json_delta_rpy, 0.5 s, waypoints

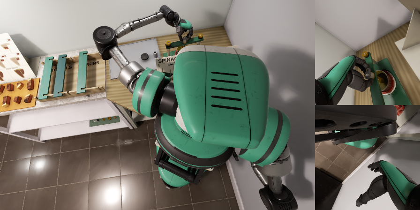R 36 -255 785, -67 -58 -46, 40 23 -89, 96, tips 15 -12 123, 21 106 124, 4 106 125, -13 107 122, -28 104 102. L 508 246 1035, 0 1 -100, -74 67 1, 19, tips 16 -30 124, 24 -65 125, 5 -64 125, -10 -43 56, -22 -42 51. Base. Camera -212 14 1778, 33 24 -91, 43 -90 -8

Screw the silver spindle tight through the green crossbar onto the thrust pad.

{"right": {"position": {"x": 0.6, "y": -0.1, "z": 0.0}}, "left": {"position": {"x": 1.5, "y": -1.4, "z": -3.1}, "rotation": {"roll": -0.6, "pitch": -0.6, "yaw": -43.5}, "grip": 0.04, "thumb": {"thumb_x": 0.2, "thumb_y": -23.4, "thumb_z": -8.9}, "index": {"index_x": -1.9, "index_y": 10.6, "index_z": -3.8}, "middle": {"middle_x": 0.9, "middle_y": 9.6, "middle_z": -4.1}, "ring": {"ring_x": -0.4, "ring_y": 0.2, "ring_z": -0.8}, "little": {"little_x": 0.4, "little_y": 0.0, "little_z": 0.0}}}
